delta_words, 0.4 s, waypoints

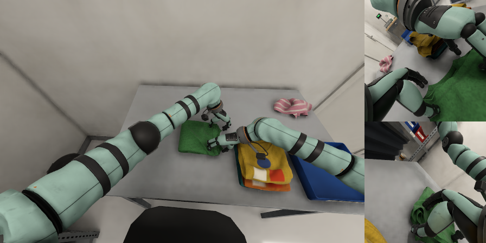R 139 526 257, -21 98 2, -97 -21 10, 46, tips 13 10 104, 18 69 105, 3 68 105. L 160 527 372, -16 99 1, -98 -16 11, 52, tips 12 -7 104, 18 -71 105, 3 -71 105. Base. Camera 553, -1 79 61, 100 1 0

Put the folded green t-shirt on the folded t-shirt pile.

R right 1 down 10 tipaway 0 open 1t500500500i500500500m500499500 L down 10 away 1 tipaway 0 open 1t500500500i500500500m500500500 B500500500
